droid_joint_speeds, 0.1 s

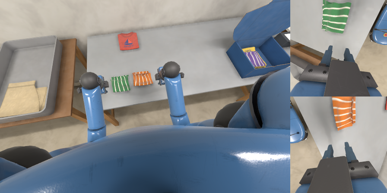R joints -5 -2 130 -1 -107 -84, 460 -184 955, 37 2 -93, 93 -3 37, 40. L joints -9 1 127 -4 -108 -83, 471 166 953, 35 0 -94, -94 1 -35, 40. Torso joints 692. Base. Camera 88 -12 1594, 39 -8 -92, -20 -98 0

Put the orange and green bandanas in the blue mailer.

[-0.26, 0.21, -0.42, -0.11, 0.03, 0.29, 0.58, -0.21, 0.16, -0.35, -0.05, 0.00, 0.20, 0.57, 0.000, 0.000, 0.000, 0.00]
